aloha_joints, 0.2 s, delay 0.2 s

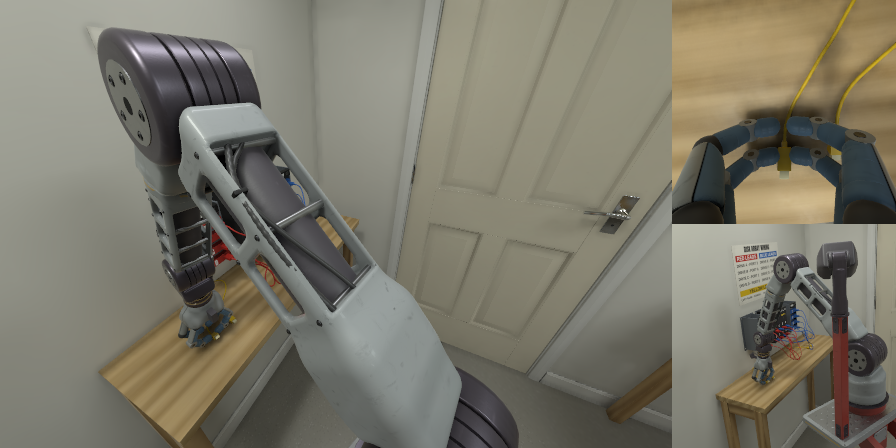R joints -13 40 113 3 17 83, 809 130 829, 15 5 -99, 30 -95 0, 6, tips 18 -11 131, 18 11 130, -18 13 131, -18 -13 131. Torso joints 419. Base. Camera 277 132 1414, 65 -56 -51, -65 -76 0
[-0.233, 0.703, 1.981, 0.049, 0.298, 1.457, 0.05, 0.018, -0.011, 0.131, 0.018, 0.011, 0.130, -0.018, 0.013, 0.131, -0.018, -0.013, 0.131, 0.419, 0.000, 0.000, 0.000]

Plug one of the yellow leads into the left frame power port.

[-0.238, 0.720, 1.948, -0.007, 0.354, 1.573, 0.05, 0.018, -0.011, 0.131, 0.018, 0.011, 0.131, -0.018, 0.002, 0.124, -0.018, -0.001, 0.125, 0.419, 0.000, 0.000, 0.000]
